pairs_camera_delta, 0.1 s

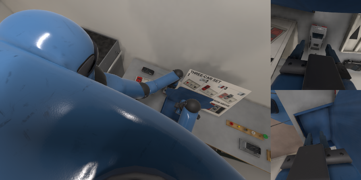R 307 140 731, 5 25 97, 48 -86 20, 27. L 303 -27 920, -1 38 92, -90 -40 16, 74. Base. Camera 887, 0 -38 -93

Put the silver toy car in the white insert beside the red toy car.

R: position x=+0 y=+0 z=+0 | L: position x=-1 y=+6 z=+14 rotation rx=+0.1 ry=+0.1 rz=-0.1 | base forward=+0 left=+0 turn_left=+0.0
